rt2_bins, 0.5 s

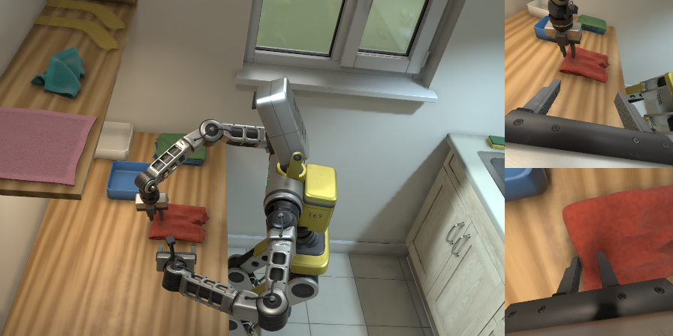R 486 11 819, -15 -18 -97, -97 -15 17, 28. L 361 260 955, 13 -88 -46, -99 -15 1, 90. Base. Camera 190 1314 2226, -1 -77 -64, -99 -10 14

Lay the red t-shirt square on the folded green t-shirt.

0 140 130 150 132 102 128 166 128 128 128 128 128 128 47 128 128 128
